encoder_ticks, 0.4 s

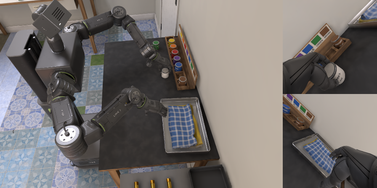R joints 122 74 -120 124 64 -61 58, 500 -292 151, 5 0 -100, 100 0 5, 72, tips 13 -3 104, 17 82 105, 3 82 105, -11 82 102, -23 82 89. L joints 96 31 -113 95 49 -51 77, 611 88 40, 8 -1 -100, -99 14 -8, 39, tips 13 -14 105, 18 -67 105, 3 -64 106, -11 -57 102, -23 -59 92. Torso joints 635. Base. Camera 431 -829 998, 1 62 -79, 100 -8 -5
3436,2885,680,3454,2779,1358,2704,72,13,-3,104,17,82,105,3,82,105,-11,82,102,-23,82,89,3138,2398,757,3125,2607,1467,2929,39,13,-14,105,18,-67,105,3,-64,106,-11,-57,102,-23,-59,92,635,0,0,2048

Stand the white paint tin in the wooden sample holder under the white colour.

3436,2885,680,3455,2779,1358,2704,73,13,-4,104,17,82,105,3,82,105,-11,82,102,-23,83,89,3160,2406,766,3138,2635,1454,2911,25,14,-24,103,17,-59,105,4,-59,105,-11,-57,102,-23,-59,92,635,0,0,2048
